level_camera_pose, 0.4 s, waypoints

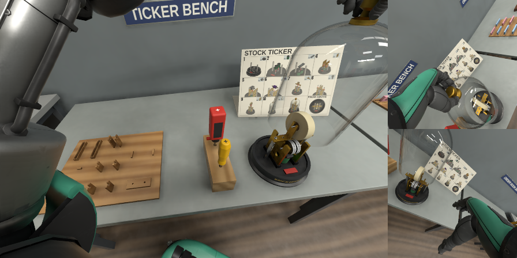R 472 185 97, 0 100 0, 6 0 100, 96, tips 15 -12 123, 21 106 124, 4 106 125, -13 107 122, -28 104 102. L 280 42 292, -1 100 -1, -37 -2 -93, 16, tips 15 -31 124, 21 -64 125, 3 -62 125, -13 -59 122, -28 -61 109. Base. Head 24 38. Camera 1282, -4 72 70, 100 6 0
R618546274500600500506500600096t500500500i500500500m500500500r500500500l500500500 L570511323499600499463498407016t500500500i500500500m500500500r500500500l500500500 B500500500 E500500

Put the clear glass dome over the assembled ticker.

R618546274501600500506500600096 L570538325499600494463494407002t500482494i499511496m501507497r500501500
